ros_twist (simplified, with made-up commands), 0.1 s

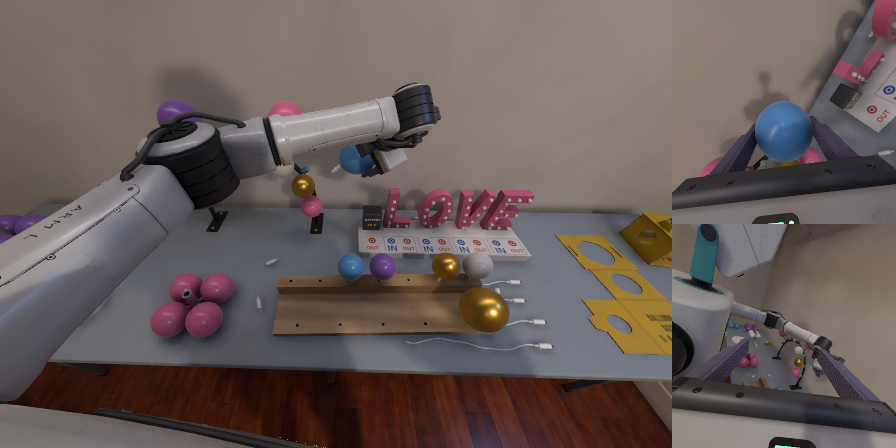R 241 -210 510, 40 91 -7, 90 -37 25, 128. L 686 40 313, 69 32 -65, -42 -56 -72, 90. Base. Head 9 45. Camera 150 12 599, 70 11 -71, 16 -99 0

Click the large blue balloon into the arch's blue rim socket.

right_twist: {linear: {x: 0.000, y: 0.000, z: 0.000}, angular: {x: 0.00, y: 0.00, z: 0.00}}
right_gripper: {position: 0.128}
left_twist: {linear: {x: 0.111, y: 0.173, z: -0.034}, angular: {x: 0.19, y: -0.08, z: 0.18}}
left_gripper: {position: 0.087}
cmd_vel: {linear: {x: 0.000, y: 0.000}, angular: {z: 0.00}}
head: {pan: 0.00, tilt: 0.00}
